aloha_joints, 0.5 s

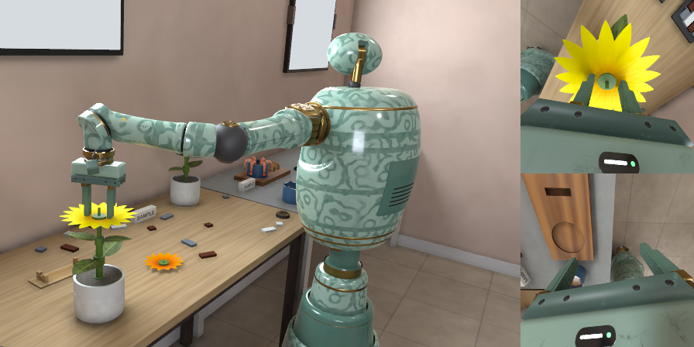R joints 64 0 67 90 68 141 108, 405 -537 986, 0 0 -100, -87 -49 0, 110. L joints 104 104 -92 62 124 -116 -53, 202 764 1068, 0 0 -100, 77 64 0, 43. Torso joints 384. Base. Camera -810 1314 1508, 65 -71 -28, -71 -70 9
[1.811, 1.812, -1.613, 1.088, 2.163, -2.021, -0.931, 0.39, 1.116, 0.006, 1.174, 1.573, 1.191, 2.464, 1.877, 1.00, 0.384, 0.000, 0.000, 0.000]

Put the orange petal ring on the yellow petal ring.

[1.754, 1.811, -1.385, 1.173, 2.274, -2.290, -0.700, 0.40, 1.116, 0.007, 1.174, 1.572, 1.192, 2.464, 1.877, 1.00, 0.384, 0.000, 0.000, 0.000]
